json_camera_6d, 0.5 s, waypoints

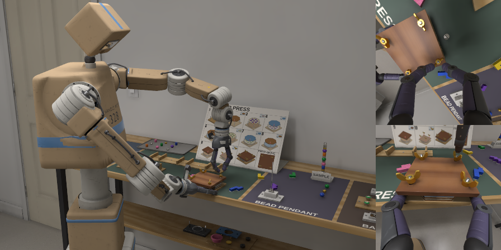R 53 261 1670, 54 17 83, 82 15 -56, 118, tips 0 -68 146, 0 67 147. L 139 182 1695, 0 97 26, 82 -15 56, 14, tips 0 15 146, 0 -15 147. Base. Camera 692, -1 -97 -26
{"right": {"position": [0.053, 0.261, 1.670], "rotation": [0.216, -0.975, 0.058, 0.816, 0.148, -0.558], "gripper": 0.118, "thumb": [0.000, -0.068, 0.146], "index": [0.000, 0.067, 0.147]}, "left": {"position": [0.139, 0.182, 1.695], "rotation": [-0.578, -0.211, 0.789, 0.816, -0.153, 0.557], "gripper": 0.014, "thumb": [0.000, 0.015, 0.146], "index": [0.000, -0.015, 0.147]}, "base": [0.000, 0.000, 0.000]}

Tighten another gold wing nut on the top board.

{"right": {"position": [0.053, 0.261, 1.670], "rotation": [0.214, -0.975, 0.058, 0.816, 0.147, -0.558], "gripper": 0.103, "thumb": [0.000, -0.046, 0.150], "index": [0.000, 0.032, 0.150]}, "left": {"position": [0.139, 0.184, 1.695], "rotation": [-0.971, 0.058, -0.230, -0.237, -0.242, 0.941], "gripper": 0.014, "thumb": [0.000, 0.016, 0.146], "index": [0.000, -0.016, 0.147]}, "base": [0.000, 0.000, 0.000]}
